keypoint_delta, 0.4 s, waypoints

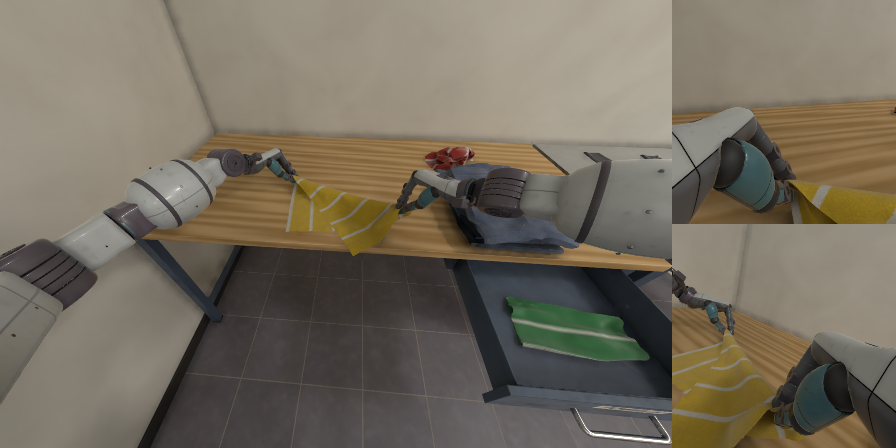R 196 427 506, -43 88 20, -28 -34 90, 0, tips 18 48 154, 30 60 154, 6 64 154. L -167 479 739, 60 79 14, -8 23 -97, 0, tips 18 -47 154, 30 -61 154, 5 -60 154. Base. Head 5 45. Camera 1327, 0 71 71, 100 0 0

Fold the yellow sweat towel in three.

R496504485503500503503500503t507534486i498481492m501491496 L510512487497502497496503497t507467486i499520491m501509495 B500500500
